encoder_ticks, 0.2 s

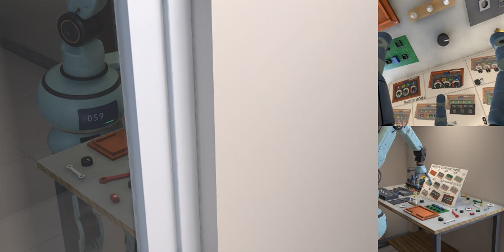R joints -31 20 105 -7 47 -18, 394 240 147, 0 0 -100, 60 80 0, 142, tips 0 -82 147, 71 41 147, -71 41 147. Torso joints 251. Base. Camera 1956 -633 905, -80 41 -44, 47 88 -4
1698,2278,3242,1974,2583,1843,142,0,-82,147,71,41,147,-71,41,147,251,0,0,2048

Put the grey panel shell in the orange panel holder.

1628,2335,3180,1965,2590,2003,142,0,-82,147,71,41,147,-71,41,147,251,0,0,2048
